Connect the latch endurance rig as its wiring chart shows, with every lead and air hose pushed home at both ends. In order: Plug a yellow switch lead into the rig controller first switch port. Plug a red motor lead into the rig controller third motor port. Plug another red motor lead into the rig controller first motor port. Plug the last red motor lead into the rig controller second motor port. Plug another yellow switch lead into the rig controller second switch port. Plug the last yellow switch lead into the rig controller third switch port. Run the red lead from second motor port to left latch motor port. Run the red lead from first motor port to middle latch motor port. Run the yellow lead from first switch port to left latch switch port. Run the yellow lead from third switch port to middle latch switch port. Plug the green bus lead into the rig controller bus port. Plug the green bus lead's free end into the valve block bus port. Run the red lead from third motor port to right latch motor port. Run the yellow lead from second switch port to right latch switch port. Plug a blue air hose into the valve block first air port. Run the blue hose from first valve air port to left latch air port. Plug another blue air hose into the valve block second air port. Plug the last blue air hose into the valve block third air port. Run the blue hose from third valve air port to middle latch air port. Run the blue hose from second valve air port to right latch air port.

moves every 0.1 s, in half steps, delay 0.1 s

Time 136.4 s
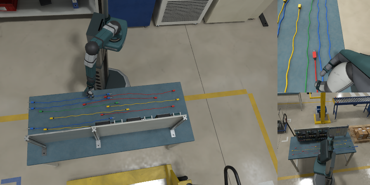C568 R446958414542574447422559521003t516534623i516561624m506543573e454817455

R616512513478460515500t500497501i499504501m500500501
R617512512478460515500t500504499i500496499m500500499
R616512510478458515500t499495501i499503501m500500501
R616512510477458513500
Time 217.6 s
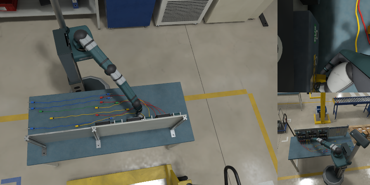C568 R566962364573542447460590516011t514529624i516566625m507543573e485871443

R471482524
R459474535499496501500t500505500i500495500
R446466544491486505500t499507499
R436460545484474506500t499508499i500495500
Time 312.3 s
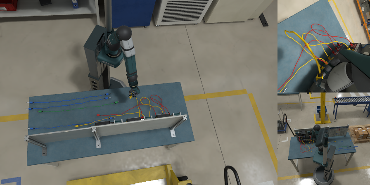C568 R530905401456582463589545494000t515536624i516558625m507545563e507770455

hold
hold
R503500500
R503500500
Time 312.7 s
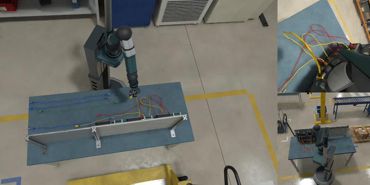C568 R530905401456582463589545494000t515536624i516558625m507545563e507770456

hold
R501498501
Rt507532484
hold
hold
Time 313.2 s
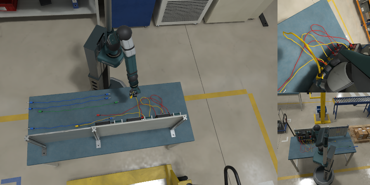C568 R531905401456582463589545494000t515536624i516558625m507545563e508770456

B498500503
B490500512
B479499527
R497498503 B468499543
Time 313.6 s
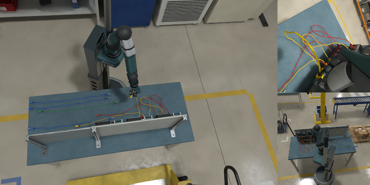C568 R531905403457582462589545496000t517536624i516558625m507545563e507770457

R496498504 B458498556
Rt503532484 B450497566
R499500501500498500500 B445496573
B442496576
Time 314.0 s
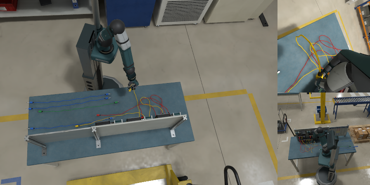C568 R527905419464582455589545511000t518536624i516558625m507545563e496770467

B442496575
B444496573
B449496566
B456497556
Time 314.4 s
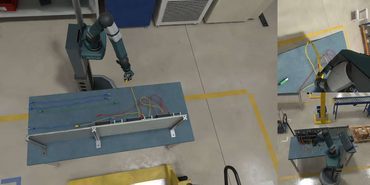C568 R518905439475582448584545531000t518536624i516558625m507545563e478770478

Rt502532484i507468482 B465498543
B476498529
B488499514
R504502499500502500500 B496499498
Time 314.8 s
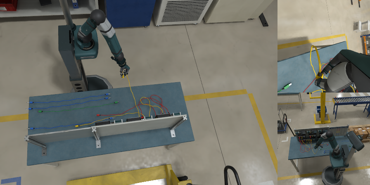C568 R512905448481582446580545540000t517536624i516558625m507545563e465770483

B497499486
B494499475
R496498498 B491499464
B488500452
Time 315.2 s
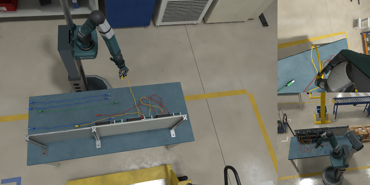C568 R508905443478582447582545536000t517536624i516558625m507545563e463770482

Rt502531485 B485500442
B482500434
R499500499 B480500428
B479501421
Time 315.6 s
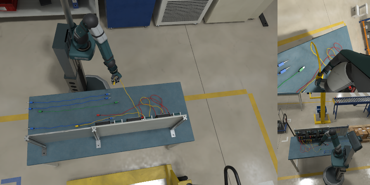C568 R490905429470582451587545522000t517536624i516558625m507545563e453770474

B478501416
B477501415
B477501415
R499498501 B478501415
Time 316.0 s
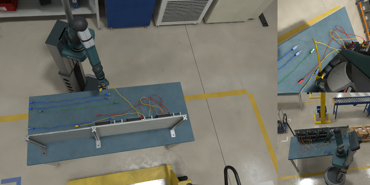C568 R463905413459582459589545501000t517536624i516558625m507545563e438770466

B480501419
Rt501531485i507467482 B481501426
B482501434
B484501443
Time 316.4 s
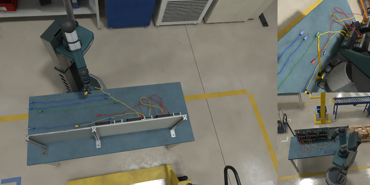C568 R435905405452582469587545482000t516536624i516558625m507545563e421770462

B488501453
B491500465
R504500499 B494500478
B497500490
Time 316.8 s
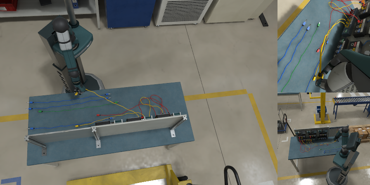C568 R418905403448582475585545471000t515537624i516558625m507545563e410770462

R501500501
hold
hold
hold
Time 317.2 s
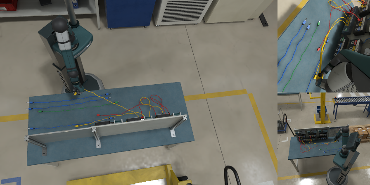C568 R417905403448582476584545470000t515537624i516559625m507545563e409770462

hold
hold
hold
hold
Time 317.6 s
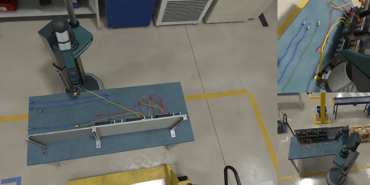C568 R417905403448582476584545470000t515537623i516559625m507545563e409770462

R535500503499490499500
R573502506497478500500
R600502508496472498500
R611502509496470498500
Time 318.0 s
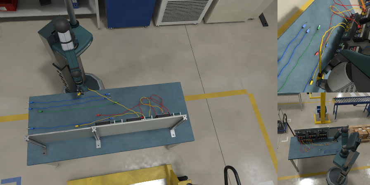C568 R426905404451582470587544479000t514537623i516559625m507545563e412770462

R616502510494470497500
R617502512494470497500
R618502513494472497500
R620504512496472496500
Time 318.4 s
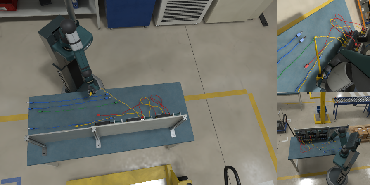C568 R449905404460581457590543496000t514537623i516559625m507545563e421772462

R620502512496474496500
R620502512496476496500
R618502513496478496500
R618502513495478494500t506531485
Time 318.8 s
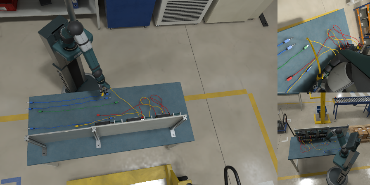C568 R474906405470580448591541511000t513537623i516559625m507545563e431776462

R617500518492478491500
R617496520491480490500
R614494523491480487500
R614492523488480484500
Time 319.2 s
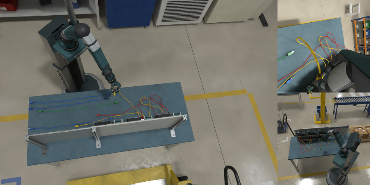C568 R498905408483578440590537523000t514537623i516559625m507545563e441780463

R612496525487482482500
R612500519487484482500
R603516497488488481500
R593534471487494480500
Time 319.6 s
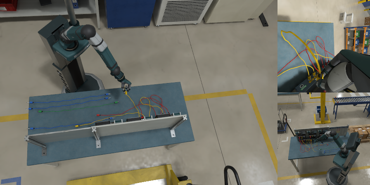C568 R521905410499574432591529531000t514537623i516559625m507545563e450786465

R574548445487500480500
R555558427485504481500
R543562420487506482500
R536562418488506484500
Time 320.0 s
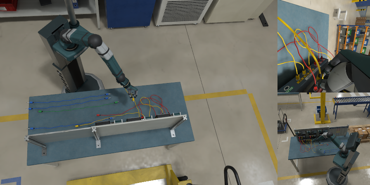C568 R536915397508566426594520528000t514537623i516558625m507545563e459800458

R527554420491508487500
R523546425492506491500
R517536430496506496500t507531485
R513530437497506497500
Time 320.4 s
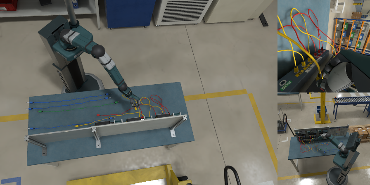C568 R542925381508561421597515522000t514537623i516558625m507545563e464818450

R510528440499506499500
R508524447499506499500
R504514466
hold
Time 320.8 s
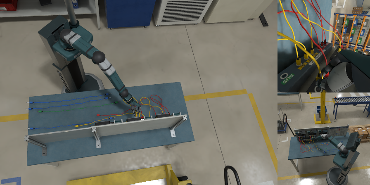C568 R544931369506561421598514517000t515537624i516558625m507545563e464830445

R500500500500500500500
hold
hold
hold
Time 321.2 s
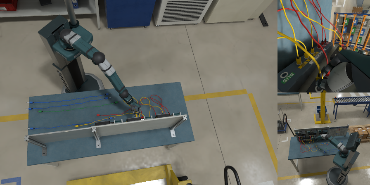C568 R544931368505561421598514517000t515537624i516558625m507545563e464832444

hold
R497498500
R496498498
hold
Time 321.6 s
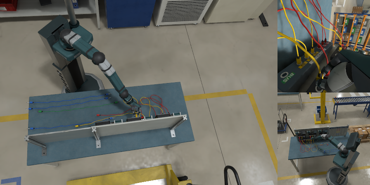C568 R543931368505561421598514517000t515537624i516558625m507545563e464832444

R499500499
hold
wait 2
R503500489501500504500
R507500478502500509500
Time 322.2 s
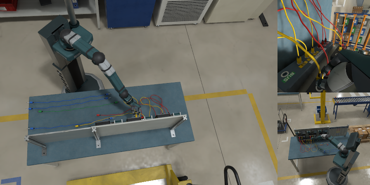C568 R543931368505561421598514517000t515537624i516558625m507545563e464832444

R507500478502500509500
R504500483
R502498490
hold
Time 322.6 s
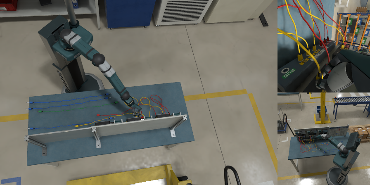C568 R544931364502562422597518517000t516536624i516558625m507545563e464835443

hold
R500502494
hold
hold
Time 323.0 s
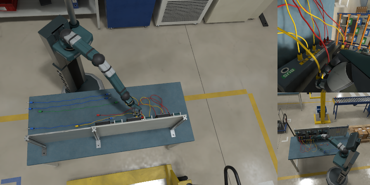C568 R544931364502562422597518517000t516536624i516558625m507545563e464835443

R499500487499492514500
R501500480497486527500
R503500473499486525500
R503498470499490517500
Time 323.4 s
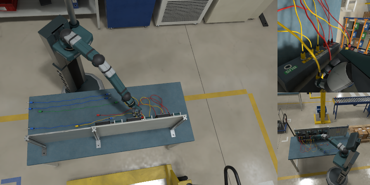C568 R544931362500562421592530524000t518536624i516558625m507545563e464837442

R500500473498496510500
hold
Rt500532484i506468483
hold
hold
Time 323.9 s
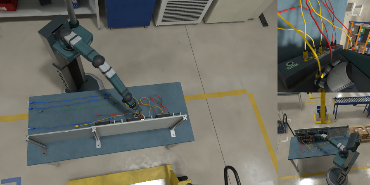C568 R545931361499561421589536527000t520537623i517559625m507545563e464841442

R499502490500500500500
R499502499t500524489i504475488
Rt500509497i501491497
R499500496500500500500t500499500i500501500
R500500497t500497500i500503500
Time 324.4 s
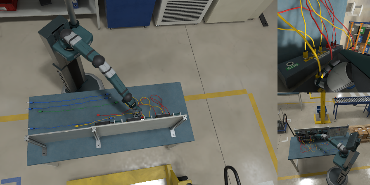C568 R545931361499562421589536527001t519537624i516559625m507545563e464840442

Rt500495500i500504500
Rt498493500i500505500m500499505
Rt497494501i499504500m500499504
Rt497496501i499502500m500498507
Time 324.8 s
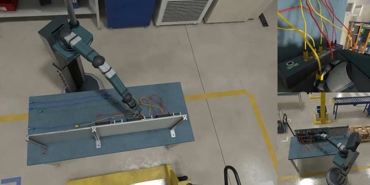C568 R545931361499562421589536527008t519531624i516564625m507545564e464840442

Ri499500500
Rt498499500m500498504
Rt498500500m499500502
Rt497500500m499500502
hold
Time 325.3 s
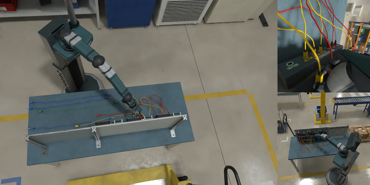C568 R545931361499562421589536527011t517528624i515566625m506542571e464840442

R500496503m500501502
R499484523500496500500t497499500
R498468548t499505500i501495500m500501502
R494458568504500496500i500495500
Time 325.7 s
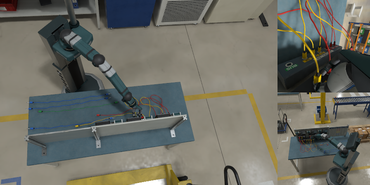C568 R545928364500561421589536528011t514528624i515566625m506543573e464837443

R491454576509506492500t501505500i500495500
R484466586516512485500t501505500i500495500
R479480595522518483500t501505500i501495500
R477494600525520480500t501504499i501496499
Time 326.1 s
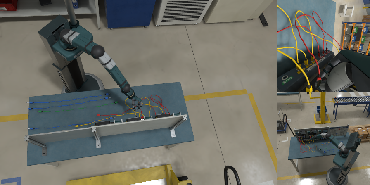C568 R542921381502567426593526526002t515535625i516559626m506543574e464818449

R480504600525520480500t501513495i502486495m500500498
R477514600526520481500t500505499i500495499m500500499
R477518602526520481500t501510497i502490497m500500497
R477522602528520480500t500502499i500498499m500500497
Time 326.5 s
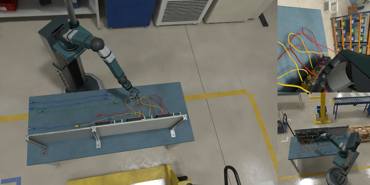C568 R538922403503579439599508514000t515541623i517553624m506543573e463807456

R477524602528518480500t500496501i499504501m500500502
R477528602528518483500m500500503
R479530601528516483500
R479530601528516483500t500499501
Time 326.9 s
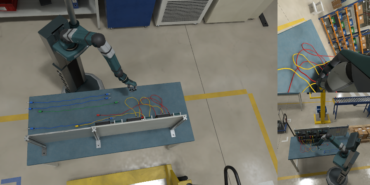C568 R533928425508589455600492501000t515538624i516556625m506543574e464803463

R477530602530516483500
R477530602530514483500
R477530602530514486500
R477530602530512486500
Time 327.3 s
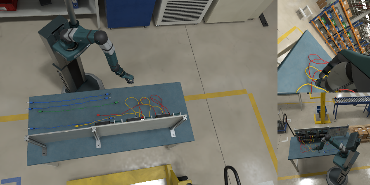C568 R529934447516595474597480487000t515537625i516556625m506543574e468804469

R476530601530512486500
R476532604532510487500
R477532602533510489500
R477532602534508490500
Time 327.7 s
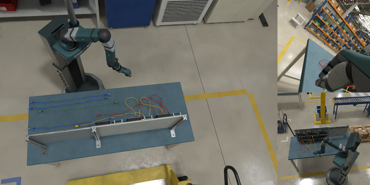C568 R524941469524597495593476474000t515538625i516556625m506543574e473808477

R477530602534508490500
R477532602534506490500
R477532602536506492500
R477532602536504494500
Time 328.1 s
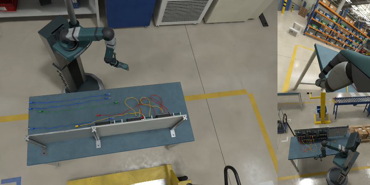C568 R519947491531594517590477462000t515538625i516556625m506543574e479816487

R476534604537504496500
R476534604537502496500
R479532601536502497500
R481528591533500500500
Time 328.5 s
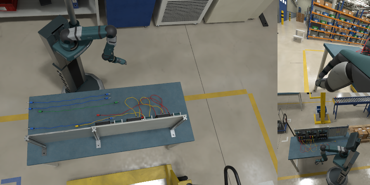C568 R515954513535585540588485455000t515538625i516556625m506543574e483826501

R483524576527500503500
R488514546517500501500
hold
hold
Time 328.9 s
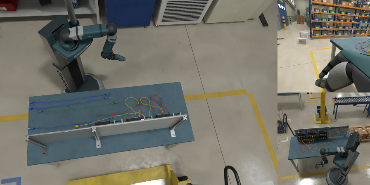C568 R512958526535578553588493453000t515538625i516556625m506543574e483834512

hold
B497500498
B488500492
B475500484
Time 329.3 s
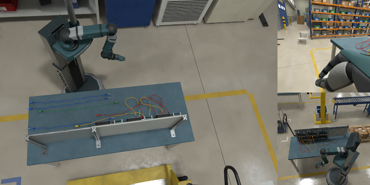C568 R512958526535578553588493453000t515538625i516556625m506543574e483834513

B462501475
B451501468
B443502464
R499500499 B438502461
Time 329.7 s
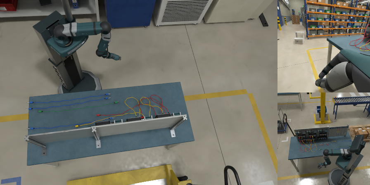C568 R499958528539578550584493446000t515538625i516556625m506543574e472834516

B436503459
B437503461
B441502464
B448502470
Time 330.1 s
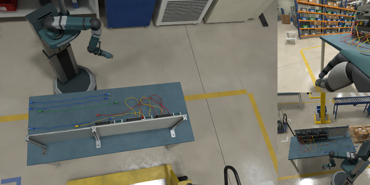C568 R480958532544578545577493436000t515538625i516556625m506543574e452834522

B458501475
R503500497 B471501483
R504500499 B484500490
B498500494
